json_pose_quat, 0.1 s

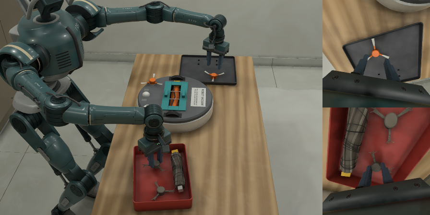R 603 -233 37, 0 0 -100, -45 -89 0, 26. L 605 400 76, -2 0 -100, -98 17 2, 46. Base. Camera 1050 -1088 1036, -35 71 -62, 91 42 -3
{"right": {"position": [0.603, -0.233, 0.037], "rotation": [0.001, 0.973, -0.231, -0.001], "gripper": 0.026}, "left": {"position": [0.605, 0.400, 0.076], "rotation": [0.009, 0.643, -0.766, -0.005], "gripper": 0.046}, "base": [0.000, 0.000, 0.000]}

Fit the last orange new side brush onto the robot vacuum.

{"right": {"position": [0.604, -0.233, 0.029], "gripper": 0.001}, "left": {"position": [0.606, 0.401, 0.066], "rotation": [0.003, 0.644, -0.765, -0.003]}}
